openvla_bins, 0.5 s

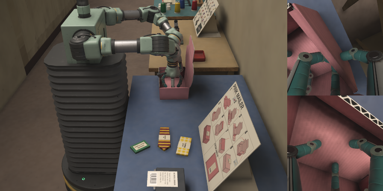R 170 -46 1843, 4 83 55, 3 -55 83, 68, tips 0 -42 144, 36 21 144, -36 21 144. L 192 -137 1942, 4 84 54, 3 -54 84, 5, tips 0 20 131, 5 -2 130, -6 -2 130. Base. Camera 980, -4 -84 -54

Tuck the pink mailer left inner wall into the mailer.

128 128 128 128 128 128 132 128 129 128 128 128 128 127 128 128 128 129 136 129 128 128 0 128 135 134 136 124 136 121 124 136 128 128 128
